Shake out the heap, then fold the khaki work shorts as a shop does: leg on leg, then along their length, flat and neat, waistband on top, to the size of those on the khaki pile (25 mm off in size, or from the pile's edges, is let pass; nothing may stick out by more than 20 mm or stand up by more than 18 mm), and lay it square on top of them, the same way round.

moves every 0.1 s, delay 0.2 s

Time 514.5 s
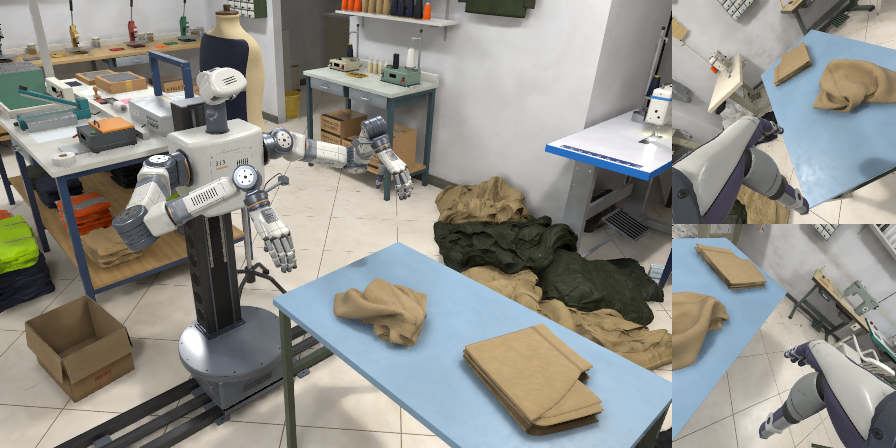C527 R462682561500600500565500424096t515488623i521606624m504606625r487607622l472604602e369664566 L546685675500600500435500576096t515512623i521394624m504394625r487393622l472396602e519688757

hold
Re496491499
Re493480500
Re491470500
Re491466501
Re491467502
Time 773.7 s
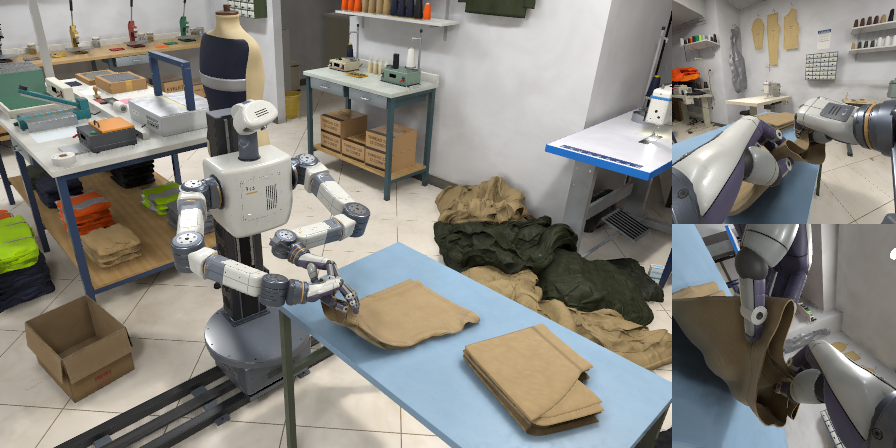C527 R511716549571566475566449555000t517541626i522555627m503552626r487547622l473549610e394696589 L494716570524561424410544507000t517457622i525443626m503444626r488451622l473450609e515709668

R518478512486500513500 L513481516486500514500
R518479512486500513500 L513481516486500514500e518507517
R518480512486500513500 L513483516487501514500e518507518
R516483510487500511500 L512485515488501512500
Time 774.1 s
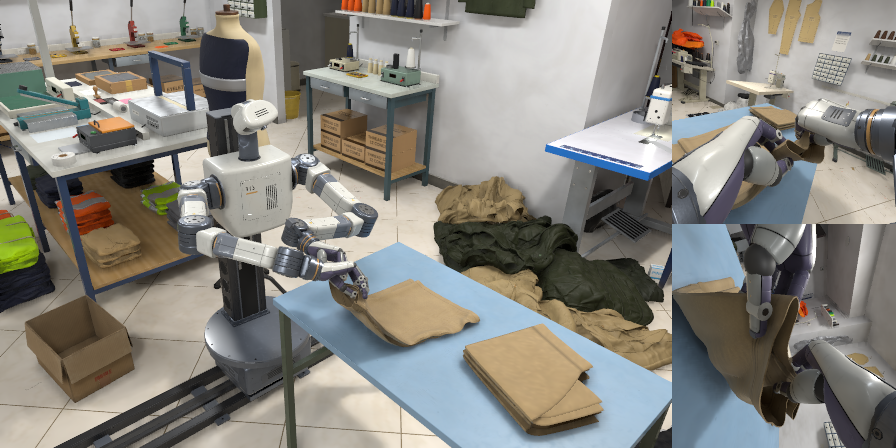C527 R517708554560571464572471564000t517541626i523555627m503552626r487547622l473549610e399682591 L500708574514550414404527500000t516457622i525442626m503444626r488451622l473450609e522713673

R515485509489501510500 L510488513490501510500e510514515
R512489506491501507500 L507491511492501508500e505514511
R509492504493501505500 L505493508494501506500
R505496500496500503500 L501496506
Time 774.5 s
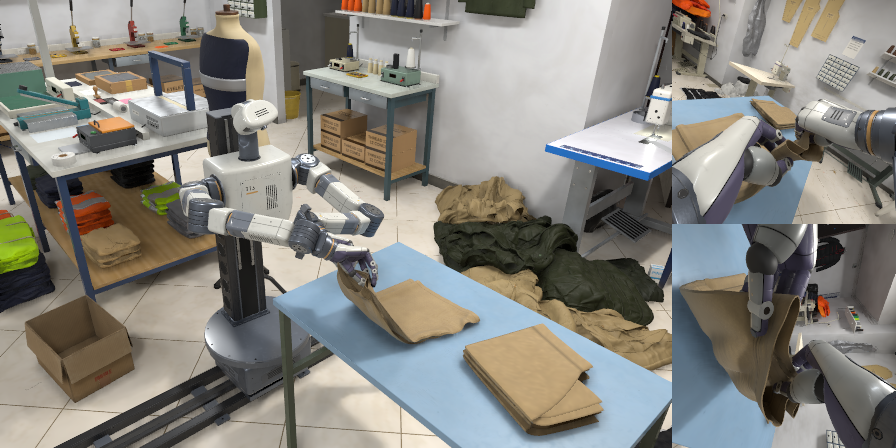C527 R522702558550573453574492567000t517541626i523555627m503552626r487547622l473549610e407669595 L505702579507538408401513497000t516457622i525442626m503444626r488451622l473450609e527716679

L498498503498500501500
hold
hold
L497500502
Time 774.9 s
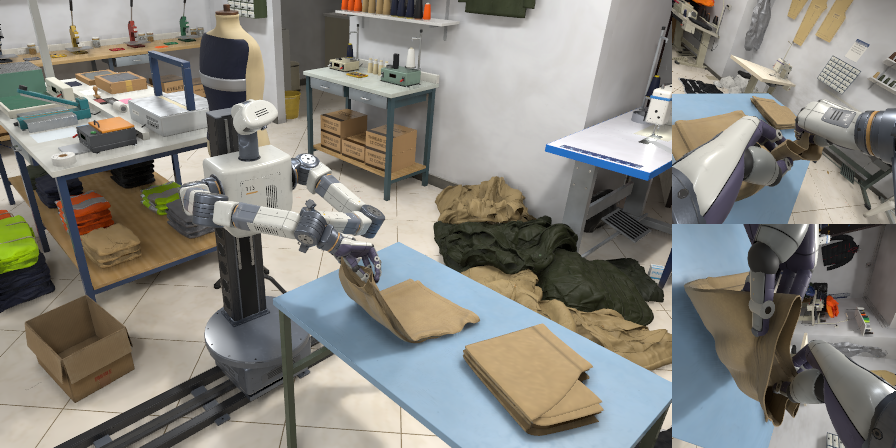C527 R523700559547573450574498567000t517541626i523555627m503551626r487547622l473549610e410666598 L506701580506534406400508497000t516457622i525442626m503444626r488451622l473450609e528718682

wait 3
B499503500
B499512500
B498525500
B496538500
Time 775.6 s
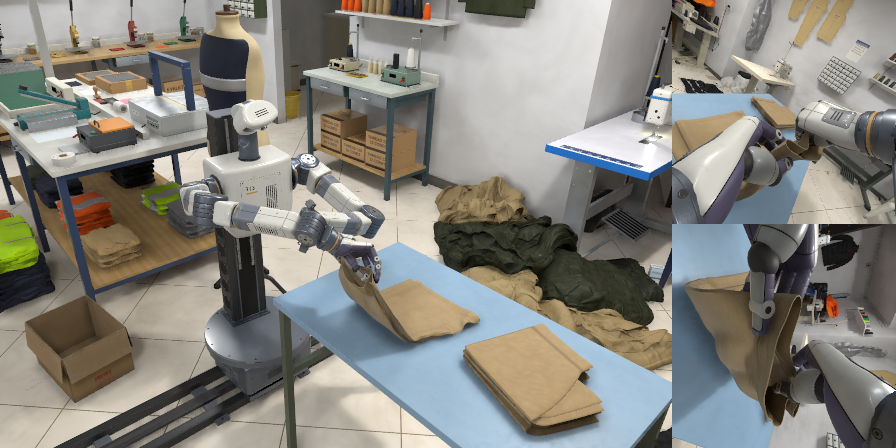C527 R523700559547573450574498567000t517541626i523555627m503551626r487547622l473549610e410666598 L506701580506534406400509496000t516457622i525442626m503444626r488451622l473450609e528718682

R504500500 B496549500
B495558500
B494563500
B494565500
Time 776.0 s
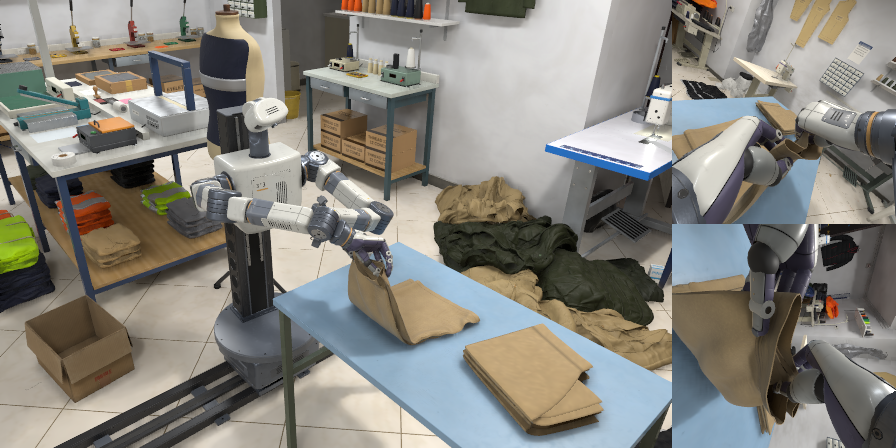C527 R534700569548572450574498567000t517541626i523555627m503551626r487547622l473549610e421666607 L517700589506534406400509496000t516457622i525442626m503444626r488451622l473450609e539718691

B495565500
B495562500
B495556501
B495547501
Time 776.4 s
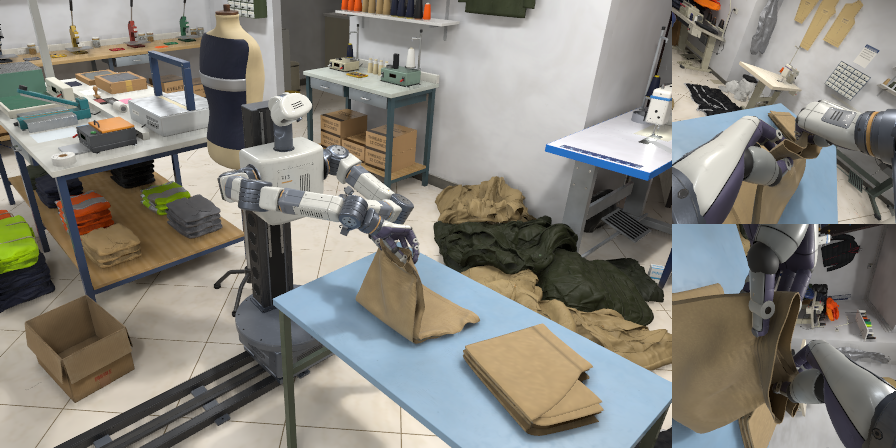C527 R555700586547572450574498567000t517541626i523555627m503551626r487547622l473549610e441666624 L538700607506534406400508496000t516457622i525442626m503444626r488451622l473450609e560718708

B497536500
B499523500
B499510500
hold
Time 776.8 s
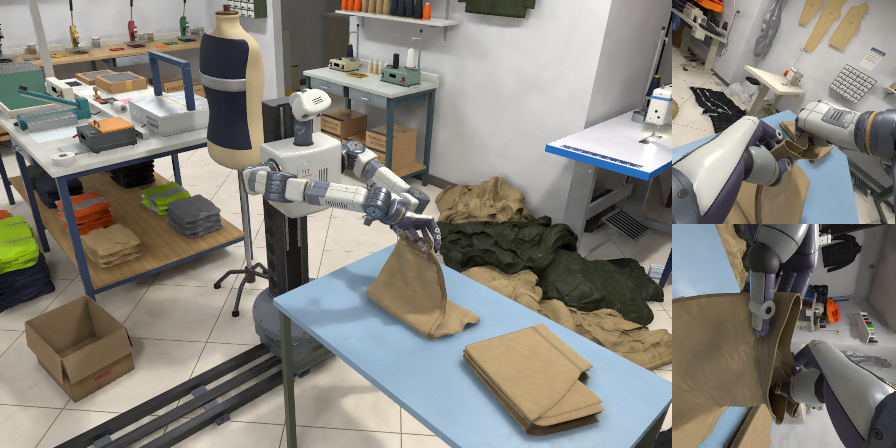C527 R571700600547572450574498567000t517541626i523555627m503551626r487547622l473549610e457666638 L554700621506533406400508496000t516457622i525442626m503444626r488451622l473450609e576718722

hold
hold
hold
hold
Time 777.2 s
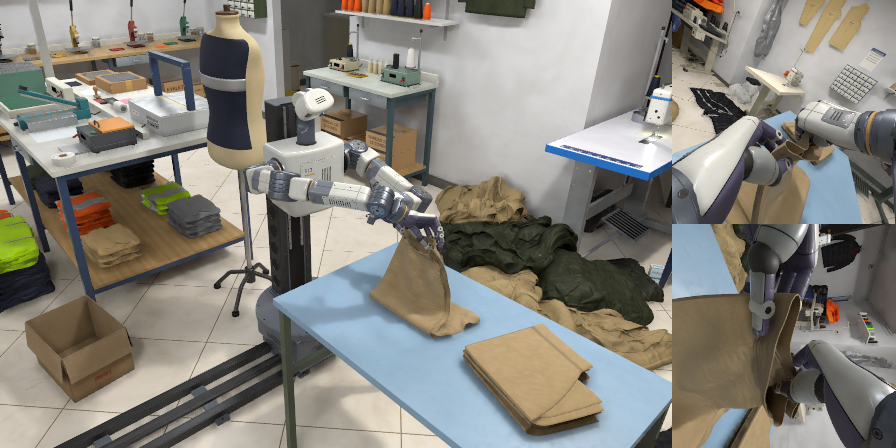C527 R572700601547572450574498567000t517541626i523555627m503551626r487547622l473549610e459666639 L555700622506534406400509496000t516457622i525442626m503444626r488451622l473450609e577718723

hold
hold
hold
R500500500500500500500 L500500500500500500500
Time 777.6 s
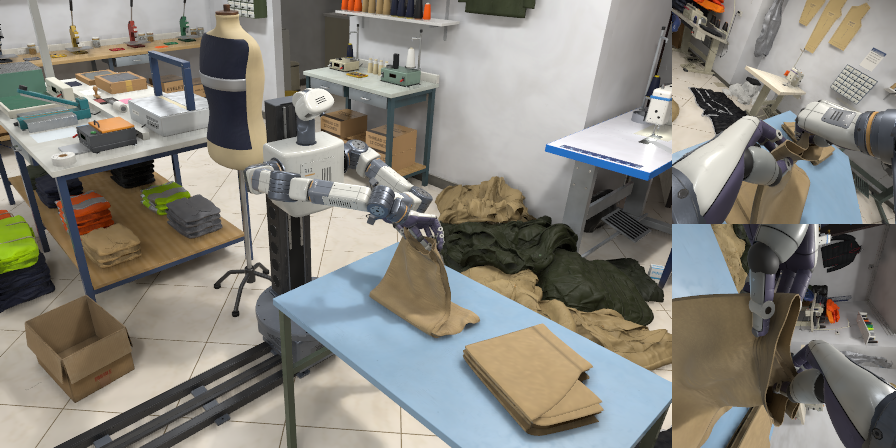C527 R573700601547572450574498567000t517541626i523555627m503551626r487547622l473549610e459666639 L556701622506534406400508496000t516457622i525442626m503444626r488451622l473450609e577718723

hold
hold
Lr500501500
hold
hold
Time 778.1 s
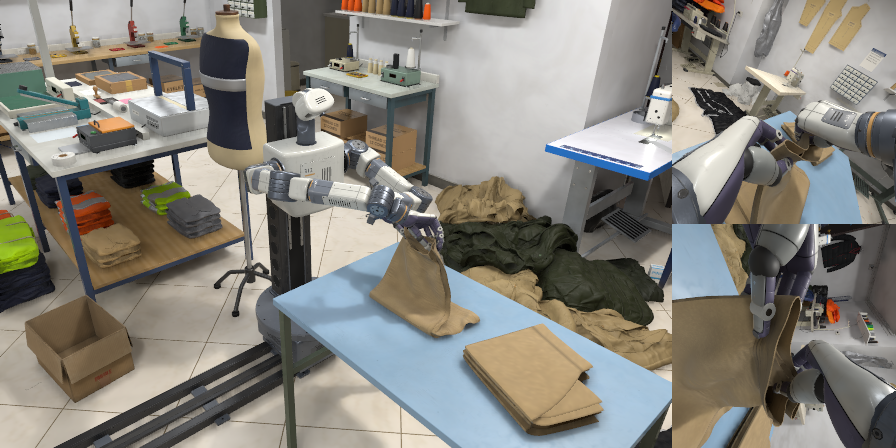C527 R573700601547573450574498567000t517541626i523555627m503551626r487547622l473549610e459665639 L556700622507533406400508496000t516457622i525443626m503444626r488451622l473450609e577718723

hold
R502501500498499501500 L500502501500499502500
R503502502496498502500 L502503502500498504500
R505504504494497504500 L503505504499496507500
R506506505492497506500 L504506505499495509500
R507509507490496508500 L505509506498493512500
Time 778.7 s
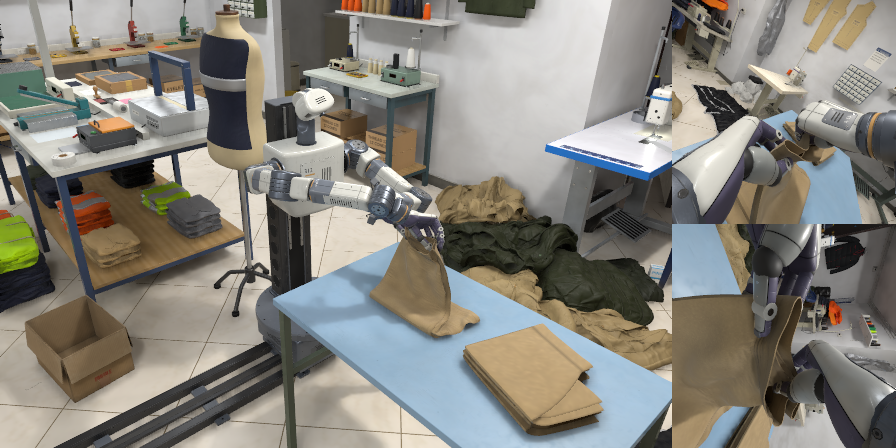C527 R573701602547572449573501568000t517541626i523555627m503552626r487547622l473549610e460665640 L557701622507533406400505494000t516457622i525443626m503444626r488451622l473450609e577719723

R508510507488495509500 L508510506498492514500t504472485
R509512508488494509500 L508512506498492516500e494510500
R509513508488494509500 L508512506498492516500
R509514509487494510500 L508514507498491516500
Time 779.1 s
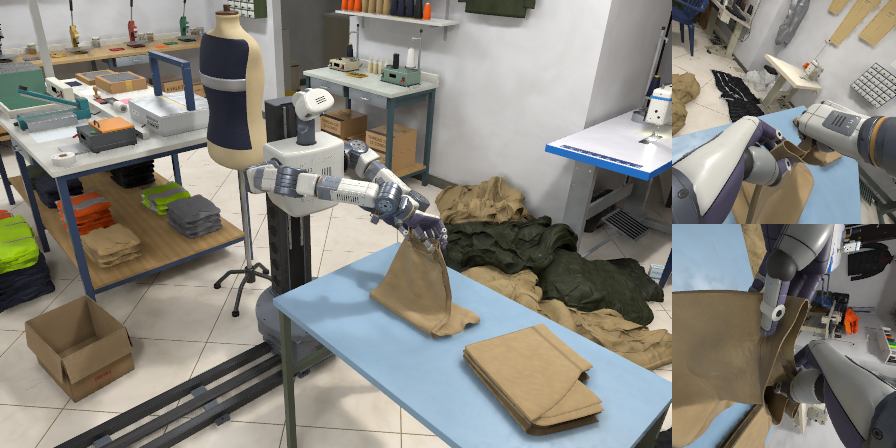C527 R575704604543569442568518571000t517541626i523555627m502551626r487547622l473549610e464663642 L559704624511532406402489485000t515457622i525443626m503444626r487451622l473450609e575723723

R509513509487494510500 L508514507498491515500
R509514509487494510500 L508514508498491515500
R509515508488494509500 L508514507498492515500
R509516508489495508500 L508516507498492516500
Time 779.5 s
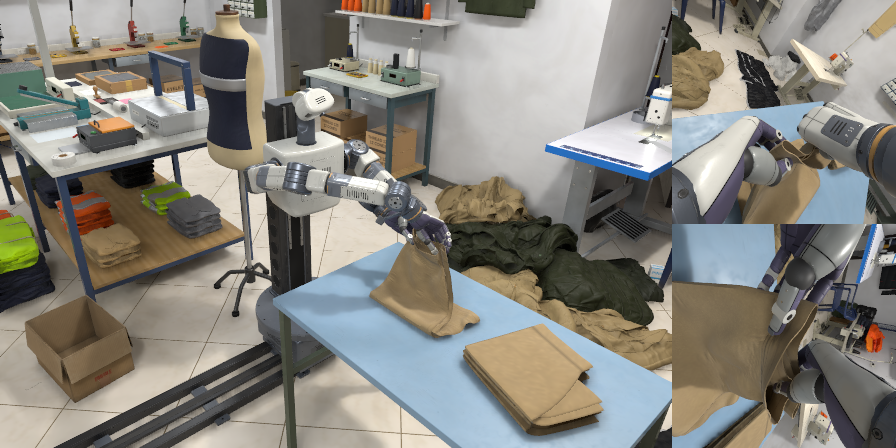C527 R579709607539564434559538572000t517542626i523555627m502552626r487547622l473549610e471662646 L562709627515532406408469475000t515457622i525443626m503444626r487451622l473450609e572727723

R509516508490496508500 L508516507496493516500e496514506
R509517508490498507500 L508517508495494516500e497515509
R509518508491498507500e515508509 L509517509494494516500e498517511
R509519508492498506500e514513506 L508519509495494516500
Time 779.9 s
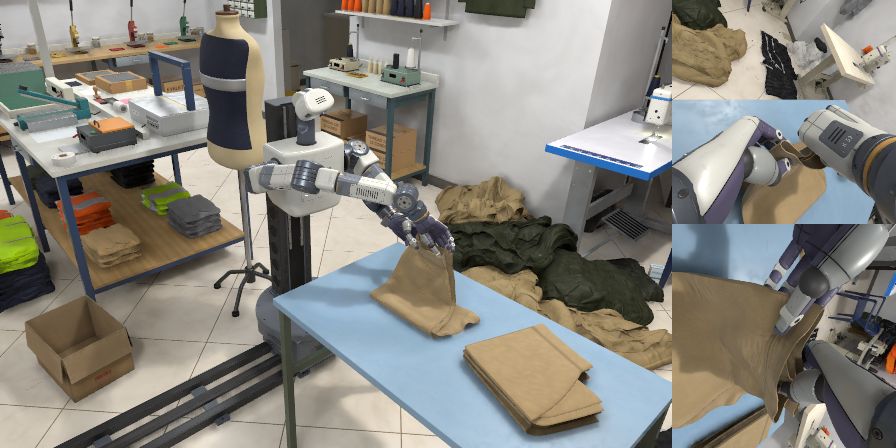C527 R582715610537559428549553569000t517542626i523556627m502551626r487547622l473549610e477663651 L566715629517531406420450468000t515457622i525443626m503444626r487451622l473450609e570732724

R509521507492498506500e514518505 L508521508495494516500
R509522507492498506500e514516507 L507522507494495516500
R509523507492498506500t503538480e514517507 L508522507494495516500e489523513
R508524506493497505500e512519505 L507523507495495516500e484525512
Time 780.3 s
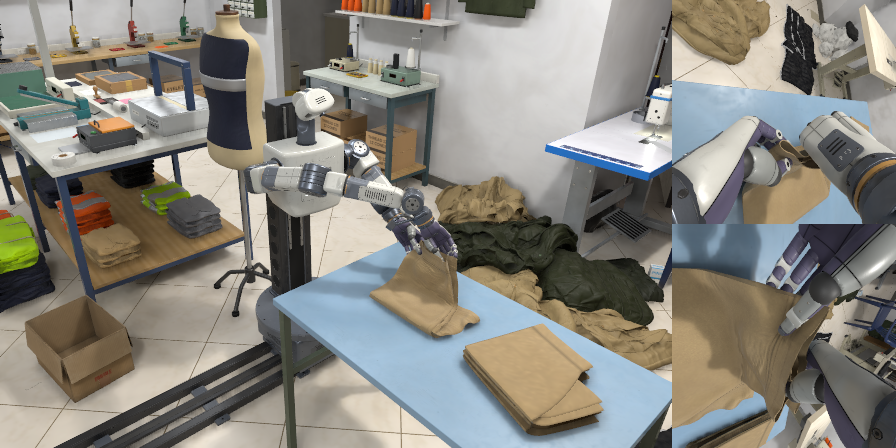C527 R585721612534554423544563564000t517542626i523556627m502551626r487547622l473549610e483667654 L569721632518528406433434467000t515457622i525443626m503443626r487451622l473450609e568739728

R507526506495497504500e509522503 L506525506497496516500e480525511
R505524504497497503500e507522501 L505524505497497515500i495521491e481522510
R505521504498497503500e506521501 L505522505498498513500e483519509
R504517503498497502500e504518501 L503517504498498510500e487514507
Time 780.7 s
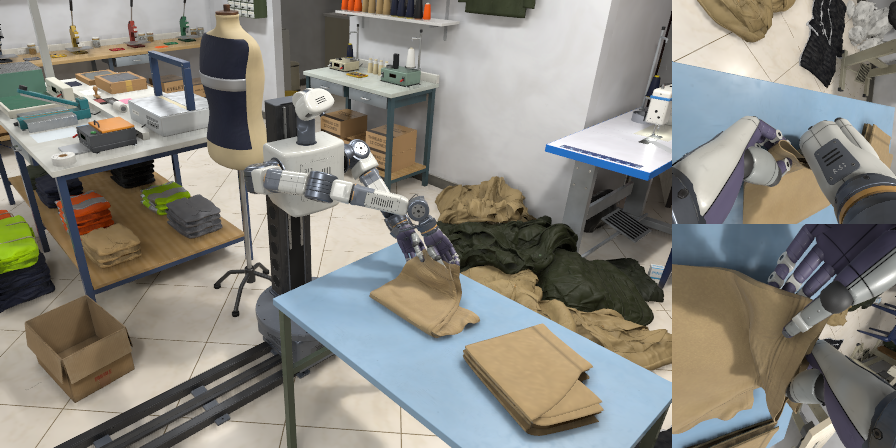C527 R588731615533549420536572559000t517542626i523556627m502551626r487547622l473549610e488674656 L572731634519526405452418468000t514456622i525443626m503443626r487451622l473450609e563747733

R502513501e503513501 L502513503499499507500i499523490m502513494e491509505
R501507499e501507500 Le495505503
L499503501
hold
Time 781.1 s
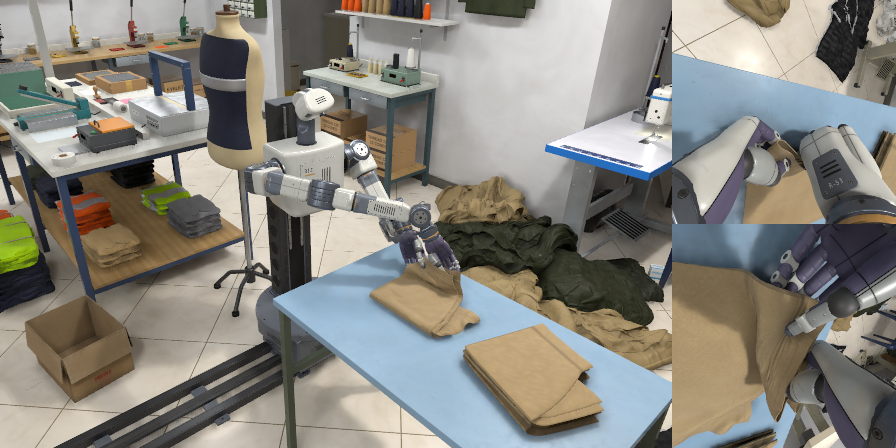C527 R589737616535548420533574559000t517542626i523556627m502551626r487547622l473549610e489681656 L573737636518526405463412469000t513456622i520442626m503443626r487451622l473450609e558753736

L499500500500500500500
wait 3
R502499499 L501498501
R503499499 L503498500501501500500
R505499499e505507504 L504497500502501500500
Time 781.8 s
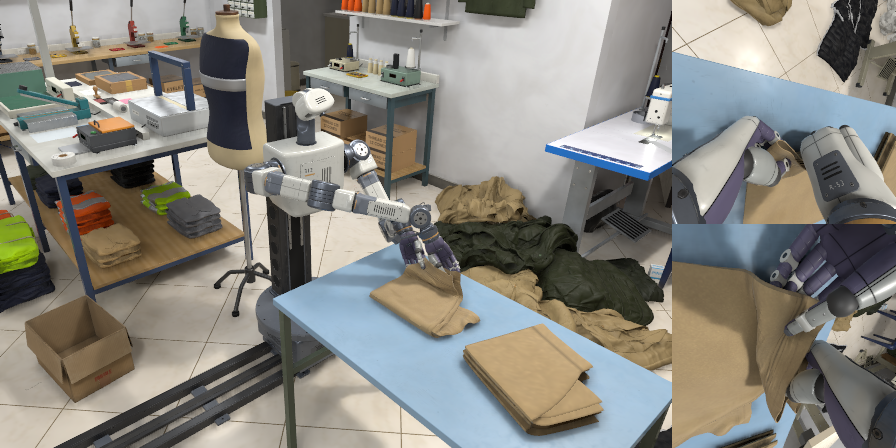C527 R589737616535548420533574559000t517542626i523556627m502551626r487547622l473549610e489681656 L573738636518526405465412469000t513456622i520443626m503443627r487451622l473450609e557754736

R505499498e505509504 L504498500503500500500
R505499499e506510504 L504497500
R505498498e506508505 L504498500502500500500
hold
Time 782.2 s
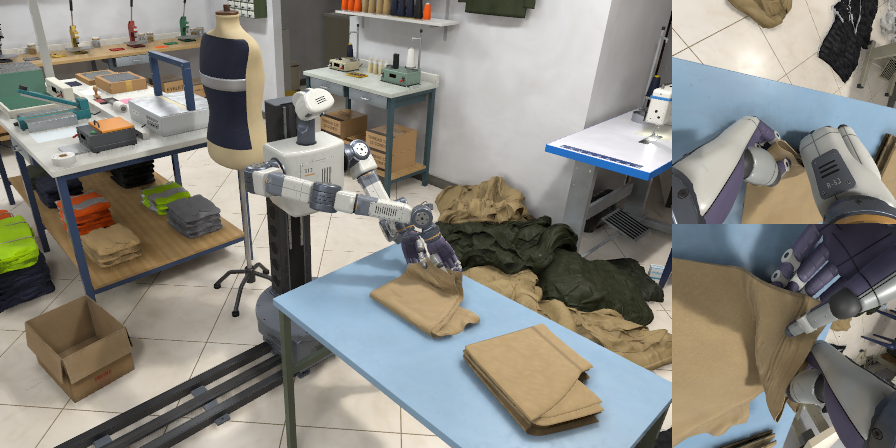C527 R591737616535549420533574559000t517542626i523556627m502551626r487547622l473549610e491683658 L575737636518528406465412467000t513456622i520443626m503443627r488451622l473450609e558753735

L501499500501501500500
hold
hold
hold
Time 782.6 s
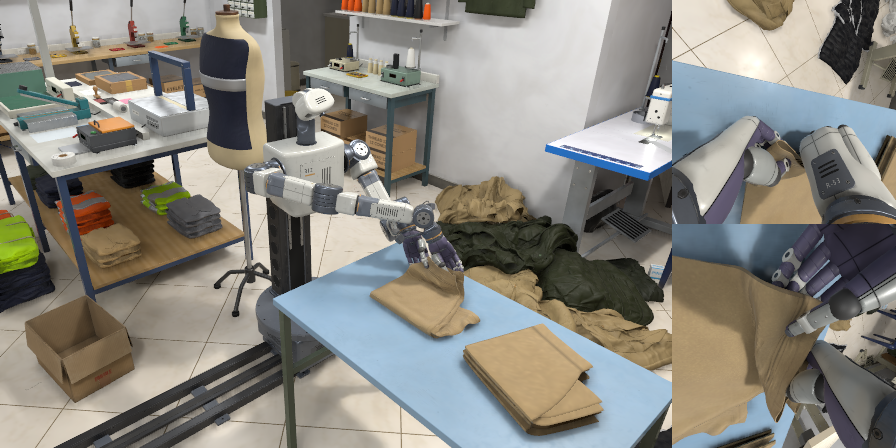C527 R592737616534549420533574559000t517542626i523556627m502551626r487547622l473549610e492685659 L576737636518529406465412466000t513456622i520443626m503443627r488451622l473450609e558752735

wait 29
Rt502532484i497479491m502493495r500502500l499502500 Lt506477489i500519492m501510494r500498500l499498500
Rt500512494i498495498m501502498r499510501l498509501 Lt504493497i501508496m501502497r500493500l499495500
Rt499493498i499504498m501510499r500514500l500513500 Lt502509502i501497499m501495498r500490500l499487500
Rt499487499i501509499m501511500r500511500l500513500 Lt501514502i499494499m501494498r500488500l500487500
Rt498486500i500509499m501510501r501507499 Lt502515503m500495499r500492499l500491500
Ri500505499m501504501r500505500l500505499 Li499496500r500494500l500495500
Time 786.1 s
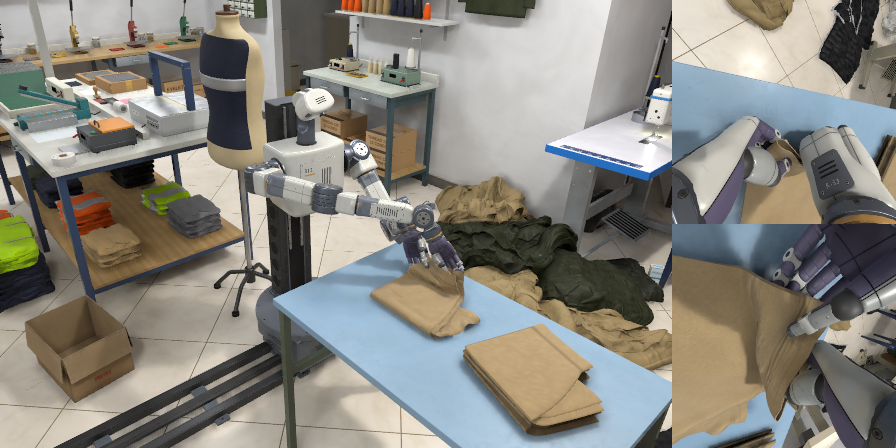C527 R592737616535548420533574559000t516542624i521558627m503556625r487555622l472557610e492685659 L576737636517529406465413466001t514457622i522441626m504441626r487445622l472444609e559752735

Rt500498500i500500499 Lt500503500i500499500m500499500l500498500
Rt500501500i500498500m500499500r500502500 Lt500499500
Ri500499500 Lm500501500
Rt500505499m500498499r500495500l500495500 Lt500499500
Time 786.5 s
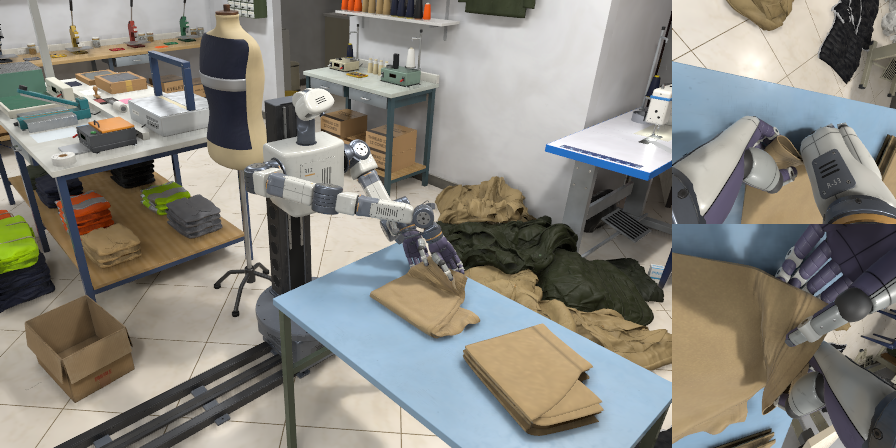C527 R592737616535548420533574559021t515529624i521565625m504564626r487564622l472566609e492685659 L576737636517529406465413466020t515471624i521436625m504436625r487436622l472434609e559752735

Rt501509498i500497499m500497499
hold
Rt500504499
Rt500500501r500499500l500499500
Rt500498501
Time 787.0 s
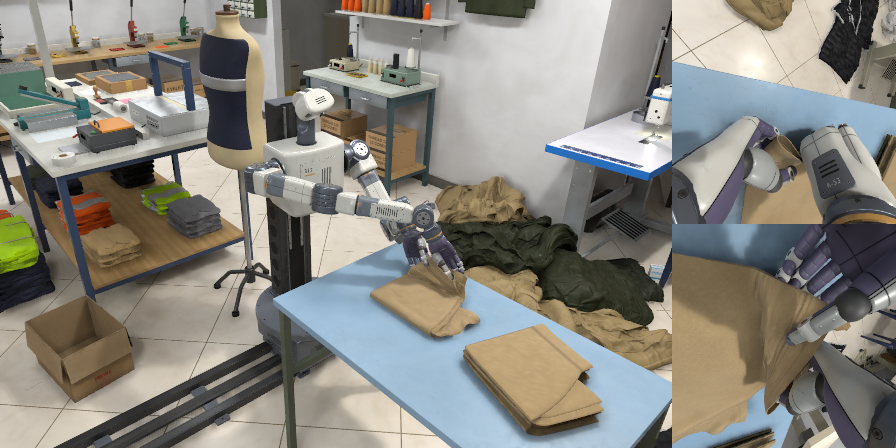C527 R592737616535548420533574559010t516537623i521562625m504561625r487559622l472561609e492685659 L576737636517529406465413466018t515470624i521436625m504437625r487436622l472434609e559752735

R501500501t500497501i500501500r500499500l500499500
R502500502500499500500r500498500l500498500 L502500502
R504500504501498500500t500498501 L503500505
R506500506501497500500e502507503 L505500508500500499500
R508499509502496499500t500499500e503508503 L506499511e506502509
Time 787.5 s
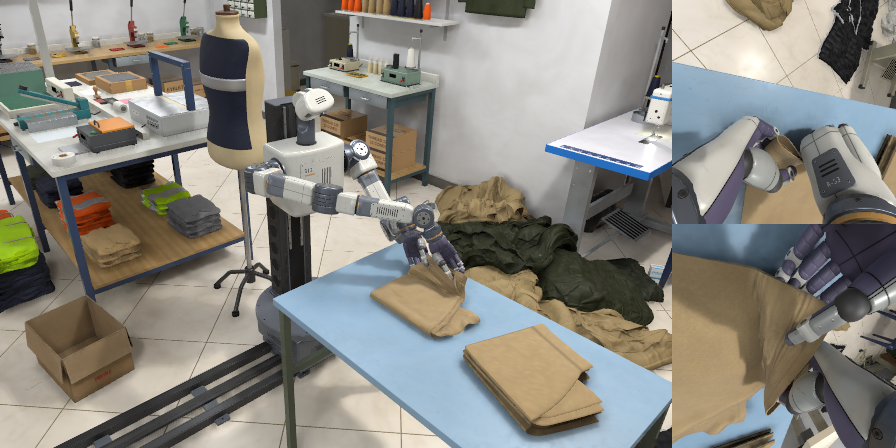C527 R592737616535548420532574559012t515535624i521563625m504561625r487557622l472559609e492685659 L576737636517529406465413466018t515470624i521436625m504437625r487436622l472434609e559752735

R509499511502495499500t500499500m500500501e502509503 L508499514500500498500
R510497512502494498500e503507503 L509500516501500498500e508506510
R510496513503494498500 L508497517501500497500
R509495514503495498500 L507497517502500496500
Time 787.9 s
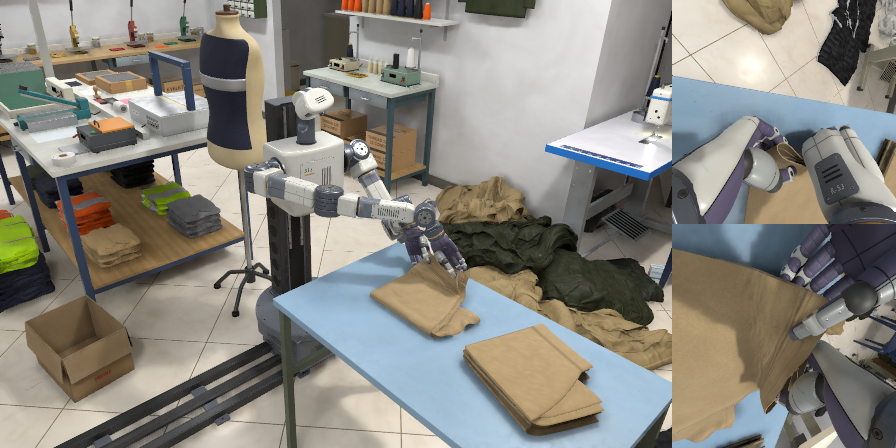C527 R596737620540550423530572563014t515534624i521563625m504561625r487557622l472559609e494688660 L579736640518529406463413466018t515470624i521436625m504437625r487436622l472434609e560752738

R508492514504495498500 L506494517502500495500
R507491514504495498500t500497501i500500501m500502500r500503500l500502500 L505494517503500495500
R505489512505496497500r500507500l500507500 L503492516503500493500
R504487510506496496500t500497500 L503490514504500491500e503499502
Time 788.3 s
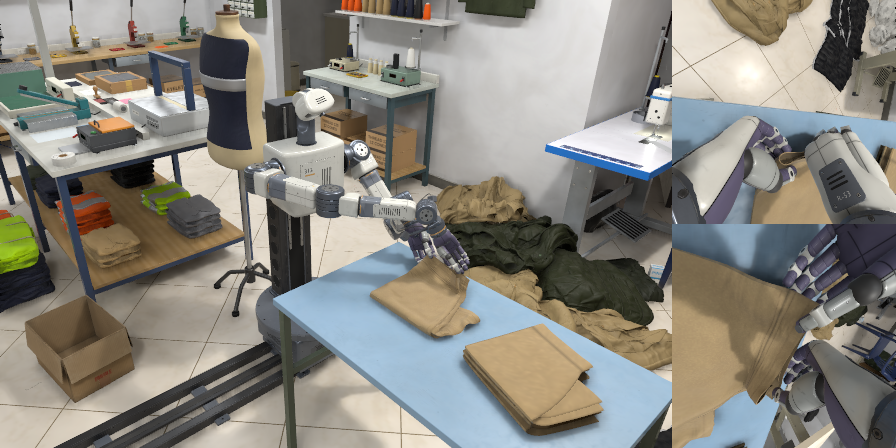C527 R599734626547552429527568568014t515534624i521563625m504561626r487557622l472559609e495689662 L581735647519530407459416464018t515470624i521436625m504437625r487436622l472434609e563754742

R502485508507497495500 L502486513504500490500e499499499
R501484506507497496500 L501485511504501491500e500497497
R500485505506498497500 L501486508504501492500
R500487504505498497500 L501488506503500493500
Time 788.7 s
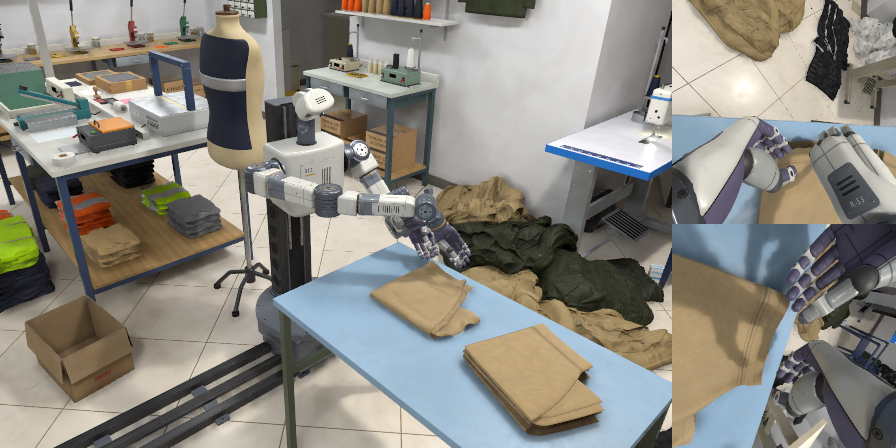C527 R601729630553555435527561574018t515530624i521563626m504563626r487563622l472565609e493687660 L582731652522533408450423460018t515470624i521436625m504437625r487436622l472434609e565753743

R500490503504499498500 L500490504502500495500
R500493500503499498500 L499493502501500496500
R500496500
L500499500
